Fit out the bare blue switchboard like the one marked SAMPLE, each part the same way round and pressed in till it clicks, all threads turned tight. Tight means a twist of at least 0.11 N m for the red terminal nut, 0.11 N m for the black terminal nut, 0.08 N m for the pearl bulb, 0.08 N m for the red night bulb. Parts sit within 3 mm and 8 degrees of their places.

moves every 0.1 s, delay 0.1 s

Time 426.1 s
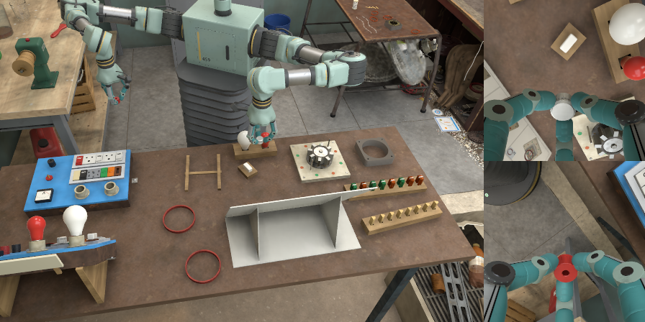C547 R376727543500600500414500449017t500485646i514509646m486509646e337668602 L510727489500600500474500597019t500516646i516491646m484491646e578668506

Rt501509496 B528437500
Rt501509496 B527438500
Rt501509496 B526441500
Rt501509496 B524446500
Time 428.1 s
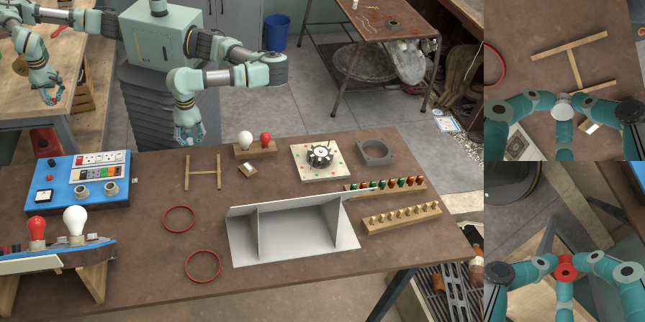C547 R323727541500600500414500449017t500485646i514509646m486509646e285668600 L458727487500600500474500597019t500516646i516491646m484491646e526668504

Rt501509496
Rt501509496
Rt501509496 Lm512505494
R501497498t501509496
R502491488500499500500t501509496
R503486474500497500500t501509496
R505486452500495500500t501509496
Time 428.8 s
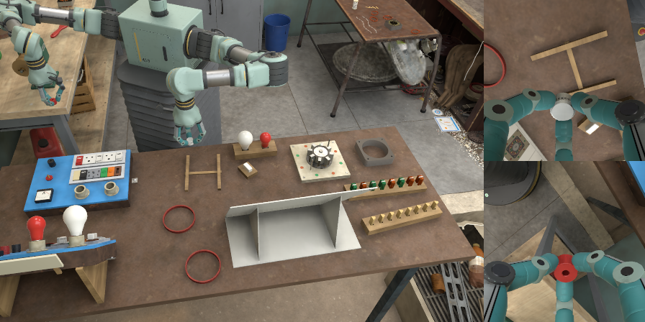C547 R323726539501600500414500448017t500485646i514509646m486509646e286666598 L458727487500600500474500597019t500516646i516491646m484490646e526668504

R508490434500494500500t501509496
R509495422499494500500t501509496
R510497416499493500500t501509496
R510498415499493499500t501509496
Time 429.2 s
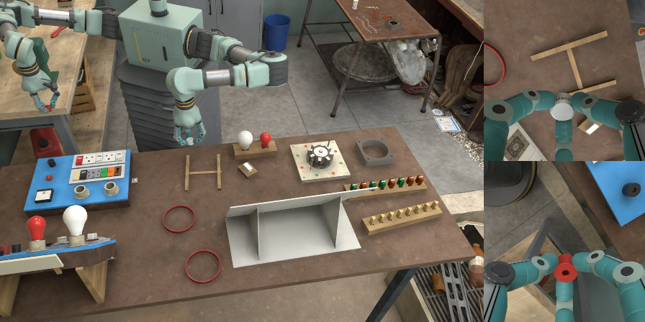C547 R325723519501600500418501443017t500485646i514509646m486509646e293663579 L458727487500600500474500597019t500516646i516491646m484490646e526668504

R510499415499493499500t501509496
R509502416499493500500t501509496
R509509421499493500500t501509496
R508522432498493500500t501509496
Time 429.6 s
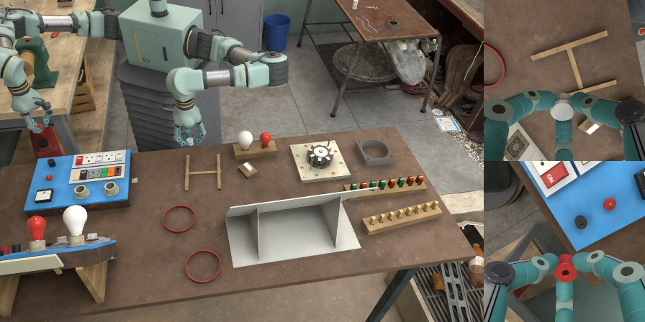C547 R328723493502600500422502438017t500485646i514509646m486509646e307663557 L458727487500600500474500597019t500516646i516491646m484490646e526668504

R506535447498493500500t501509496
R503548466498494500500t501509496
R501554482499494500500t501509496
R499557493499494500500t501509496
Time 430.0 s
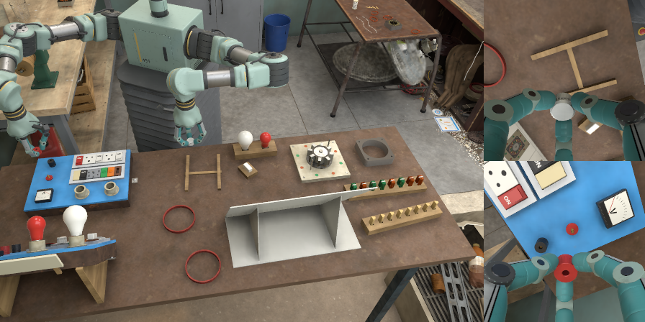C547 R330734476502600500427502432017t500485646i514509646m486509646e316672546 L458727487500600500474500597019t500516646i516491646m484490646e526668504

R500553498499495500500t501509496 Li486507493m511507494
R500542501t501509496
R500529502t501509496
Rt501509496
